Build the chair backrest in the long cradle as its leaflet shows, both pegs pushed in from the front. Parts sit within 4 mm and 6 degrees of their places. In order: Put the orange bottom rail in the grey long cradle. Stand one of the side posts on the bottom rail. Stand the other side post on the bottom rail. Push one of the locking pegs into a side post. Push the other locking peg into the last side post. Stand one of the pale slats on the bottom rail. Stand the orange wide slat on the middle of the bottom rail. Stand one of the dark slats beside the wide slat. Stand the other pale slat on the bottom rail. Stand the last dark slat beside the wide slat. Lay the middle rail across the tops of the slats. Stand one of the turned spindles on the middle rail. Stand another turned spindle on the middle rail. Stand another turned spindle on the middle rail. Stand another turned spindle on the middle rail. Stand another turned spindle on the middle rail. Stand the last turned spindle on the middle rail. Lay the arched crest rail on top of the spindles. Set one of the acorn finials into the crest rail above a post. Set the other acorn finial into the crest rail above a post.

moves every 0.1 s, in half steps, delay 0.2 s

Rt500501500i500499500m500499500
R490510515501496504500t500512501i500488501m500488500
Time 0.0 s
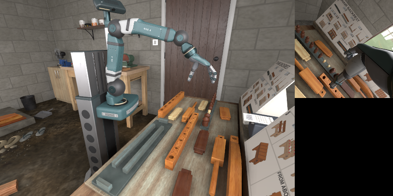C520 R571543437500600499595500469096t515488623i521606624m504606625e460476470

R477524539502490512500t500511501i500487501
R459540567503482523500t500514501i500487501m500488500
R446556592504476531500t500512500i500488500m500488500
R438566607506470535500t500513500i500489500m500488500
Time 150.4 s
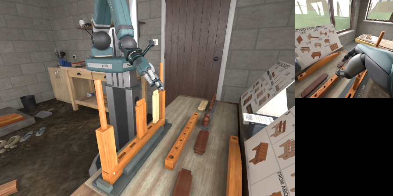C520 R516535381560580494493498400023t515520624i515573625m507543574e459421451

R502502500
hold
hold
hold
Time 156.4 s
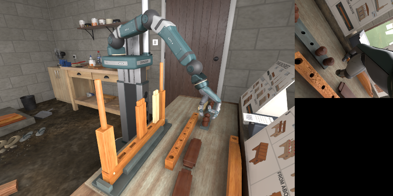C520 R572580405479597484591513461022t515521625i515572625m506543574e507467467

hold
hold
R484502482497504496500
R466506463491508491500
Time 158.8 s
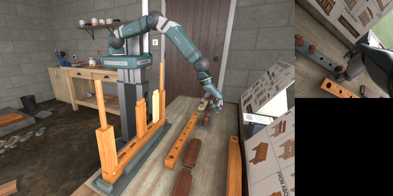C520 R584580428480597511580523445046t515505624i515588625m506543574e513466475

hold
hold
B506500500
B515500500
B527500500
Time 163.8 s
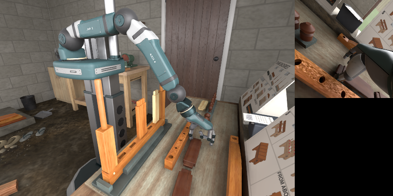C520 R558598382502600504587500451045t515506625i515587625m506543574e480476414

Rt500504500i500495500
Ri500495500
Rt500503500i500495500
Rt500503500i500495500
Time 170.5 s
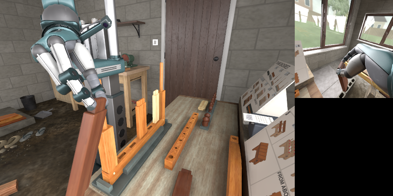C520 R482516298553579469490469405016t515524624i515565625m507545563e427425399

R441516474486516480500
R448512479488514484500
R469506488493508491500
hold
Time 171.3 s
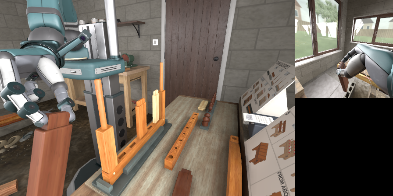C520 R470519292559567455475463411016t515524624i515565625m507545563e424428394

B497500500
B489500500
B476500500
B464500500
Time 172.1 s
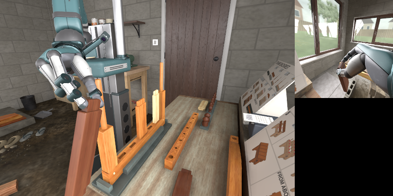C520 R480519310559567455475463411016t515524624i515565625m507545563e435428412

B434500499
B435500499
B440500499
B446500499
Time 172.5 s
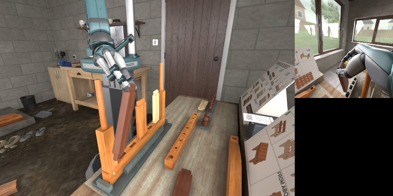C520 R493519334559567455475463411016t515524624i515565625m507545563e448428435

B455500499
B466500500
B478500500
B490500500
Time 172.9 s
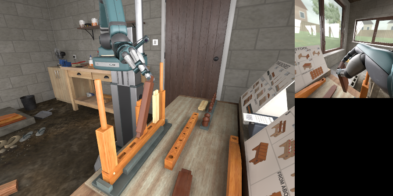C520 R503519351559567455474463411016t515524624i515565625m507545563e458428453

hold
hold
R500500500
hold
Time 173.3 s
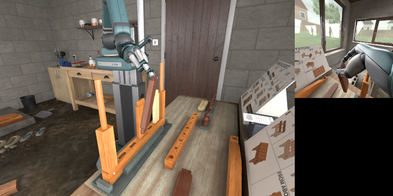C520 R504519353559567455474463411016t515524624i515565625m507545563e459428455

hold
hold
R481512508507506495500
R459524517516512488500
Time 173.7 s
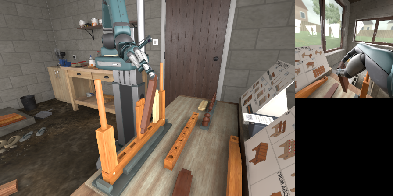C520 R504519353559567455474463411016t515524624i515565625m507545563e459428455

R436540526523518481500
R421550532527524477500
R426556529525524479500
R440556524520520484500
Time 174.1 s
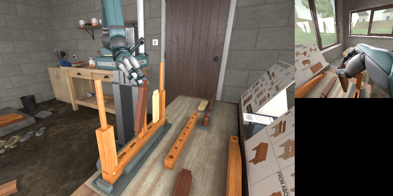C520 R492527358562566458459481411016t515524624i515565625m507545563e456427454

R462552513513512492500
R481540506506506497500
R494522501
hold
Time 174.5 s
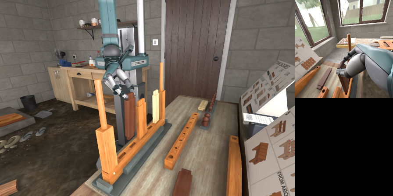C520 R484538361563566458450494414016t515524624i515565625m507545563e454430451

hold
hold
hold
R500504500498500498500
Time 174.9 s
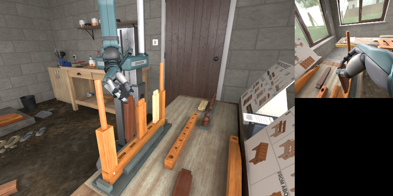C520 R484538361563566458450494414016t515524624i515565625m507545563e454431450

R502506500
R502508500498500498500
R502508500496500497500
R502510500496500497500
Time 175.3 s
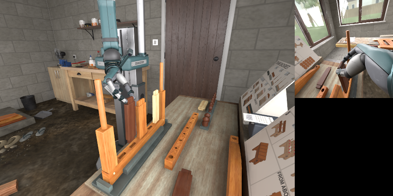C520 R484540361563565457449493414016t515524624i515565625m507545563e454432449

R502508500498500498500
R502504500
hold
hold
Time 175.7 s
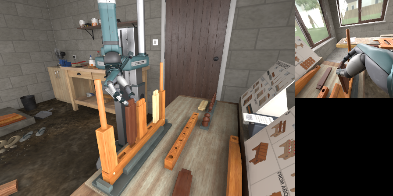C520 R485541361564563456449493414016t515524624i515565625m507545563e455434448

hold
R500502500
R500504500498500500500
R500512500
R500516500
R500512500
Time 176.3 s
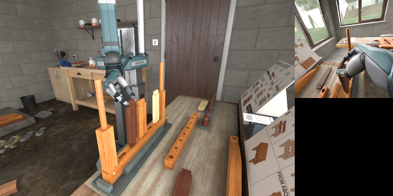C520 R485542361564563456449492414016t515524624i515565625m507545563e455435447

hold
hold
hold
R494514501500502498500
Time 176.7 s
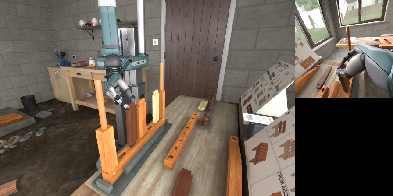C520 R485544361564563456449492414016t515524624i515565625m507545563e455436446

R491526505t502518495i503482494
R494520503t500506499i501494499
Rt500499500i500501500
Rt500497500i500503500
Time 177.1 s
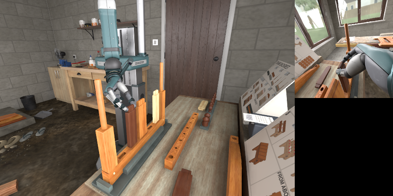C520 R484547361565562455448493415016t515524624i515565625m507545563e455438444

Rt500495500i500505500
Rt500492500i500510500m500499505
Rt500495500m500498507
Rt500499500i500505500m500498508
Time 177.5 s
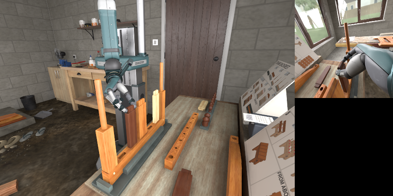C520 R484548362564562455448493415024t515519624i515571626m507544564e455439444

Rm499500506
Rm499501504
hold
Rm500500502
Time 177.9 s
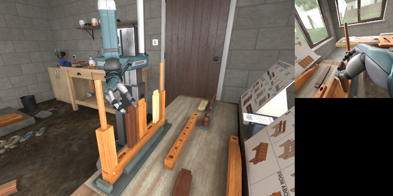C520 R484548362564562455448493415027t515517624i515576626m506543573e455439444

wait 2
R485480510500502500500
R477458523501502504500t500495500i500504500
R499446540510492513500
R535454553525480523500t500496500
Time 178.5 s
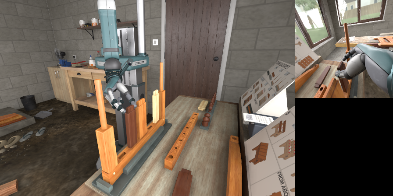C520 R482545363564562455447493415027t515517624i515576626m506543574e454434447

R577476560536466533500
R605498564543456540500i500501500
R619510564545448542500
R621512562545444542500
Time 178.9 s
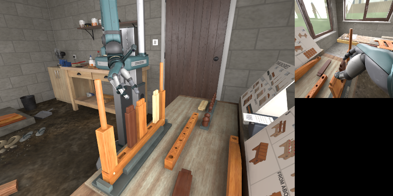C520 R491538375556580479464501407033t515513624i515580626m506543574e457423460

R615512559541446540500
R606510556536450535500
R583508543527462526500
R559508530520474517500
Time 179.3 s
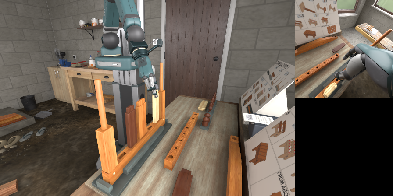C520 R514541389528593523498525403034t515513624i515580626m506543574e467426461

R530506518511486509500
R511502508
hold
hold
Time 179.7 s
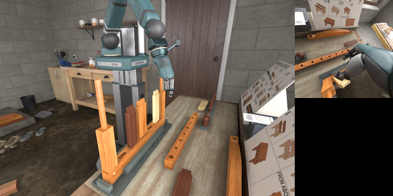C520 R523543395513592538510537408034t515513624i515580626m506543574e472429460

hold
B493500501
B482500503
B468500506
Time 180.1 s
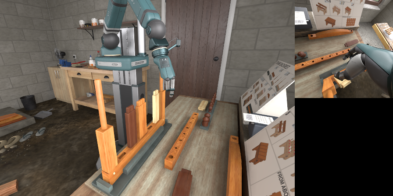C520 R523543396513592538510537408034t515513624i515580626m506543574e473429461

B456500509
B447499511
B441499512
B437499512
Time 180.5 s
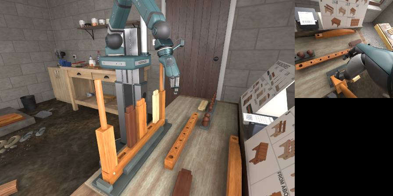C520 R533543410512592538512537408034t515513624i515580626m506543574e483429476

B436499511
B438499511
B443499510
B452500509
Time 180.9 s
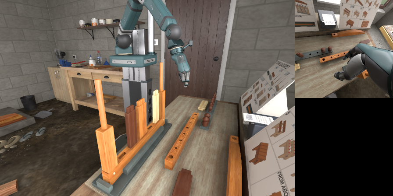C520 R551543437511592538515537408034t515513624i515580626m506543574e498429501

B463500507
B475500505
B488500503
hold
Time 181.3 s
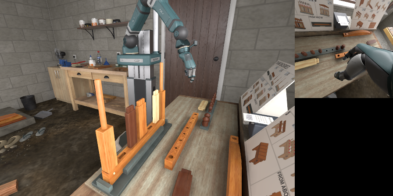C520 R562543456510592539517537409034t515513624i515580626m506543574e506429517

hold
hold
R502498502
hold
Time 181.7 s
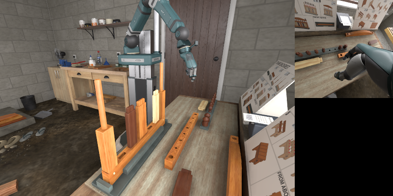C520 R563543457510592539518537409034t515513624i515580626m506543574e507429517

hold
R514514516496490499500
R534530535492480499500
R556548554486468496500
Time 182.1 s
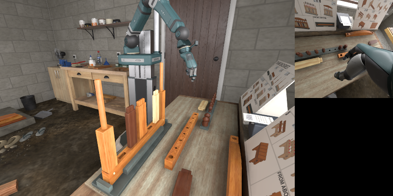C520 R563543457510592538518536409034t515513624i515580626m506543574e508429518

R570560568482460496500
R575566576480456495500
R578568579481456493500
R578568579481456493500
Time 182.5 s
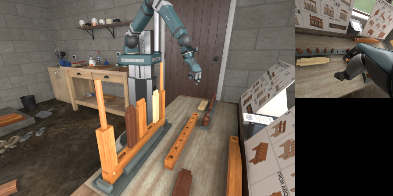C520 R575554469503595531542527413034t515513624i515581626m506543574e516434520

R578568581481456493500
R578568581479456493500
R576568581479458491500
R569566572481462491500
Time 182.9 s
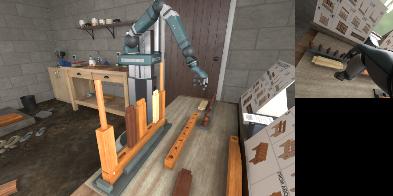C520 R591568485499599517569513429034t515513624i515581626m506543574e529443525

R557562560485470494500
R537554541491480495500
R519542523
R507524509498498498500
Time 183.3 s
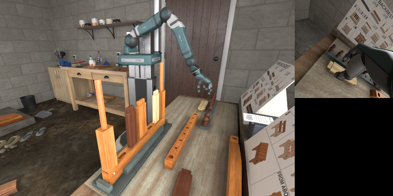C520 R604582497501600504585502447034t515513624i515581626m506543574e538454529

hold
hold
R500498500500500500500
R500504500
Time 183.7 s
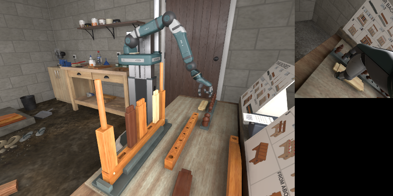C520 R605587499502600503586500449034t515513624i515581626m506543574e540457529

R500524500
R500544502
R500552500
R498548500
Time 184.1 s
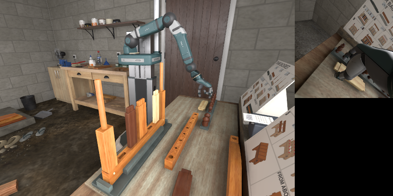C520 R605591499502600503586500449034t515513624i515581626m506543574e541461528

R498528500
hold
hold
Rt500505500i500495500
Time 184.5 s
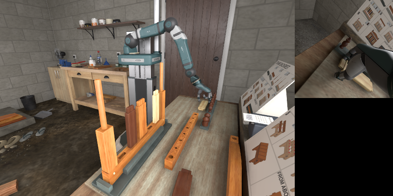C520 R605598499502600503586500449034t515513624i515580626m506543574e543466527

hold
R500500500t500505500i500495500
Rt500504500i500494500
Rt500504500i500494500
Rt500504500i500494500
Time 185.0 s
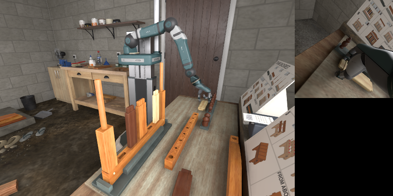C520 R605598499502600503586500449027t515518624i515577626m506543574e543466527

Rt500504500i500493500
Rt500504500i500493500
Rt500504500i500493500
Rt500504500i501492499
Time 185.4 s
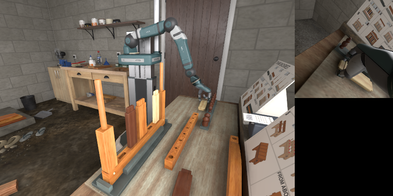C520 R605598499502600503586500449020t515522624i515571626m506543574e543466527

Rt500501500i501496499
Rt500509498i501488497m500500499
Rt501518495i502481494m500500497
Rt502524492i504476491
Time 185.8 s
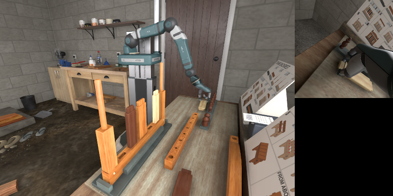C520 R605598499502600503586500449017t515523625i515568626m506543574e543466527

Rm500500497
Rt502524493i504475492m500500497
Ri503476492m500500497
Rm500500497
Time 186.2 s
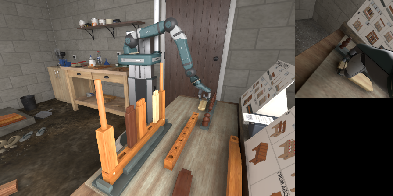C520 R605598499502600503586500449015t515525624i517566625m506543571e543466527

hold
R500498500500502500500m500500497
R498488500507512495500
R496474497514526488500t503524492m500500497
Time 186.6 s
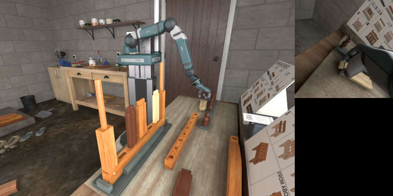C520 R605598499502600503586500449015t515525624i517566626m506543568e543466527

R495462495523538481500
R493456493525546477500
R491452491526548473500t505524493m500501498
R489450491524546469500
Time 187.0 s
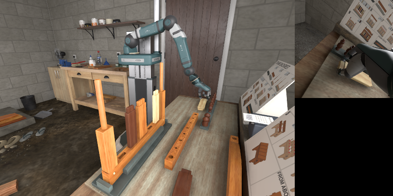C520 R605592499514598513573499432014t514525624i518566626m506543565e540461527

R487452490523544465500
R485452490523542463500
R483452488522540458500
R481454487518536454500
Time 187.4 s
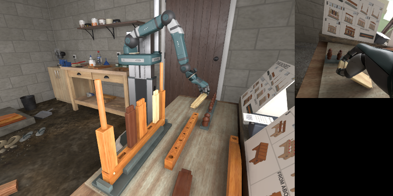C520 R604581497543588521547499412015t516525624i518566626m506544563e537454526

R482456486514532451500
R482460484513528449500
R480462481511526445500t505524493i501476491m500501500
R479460477510522443500
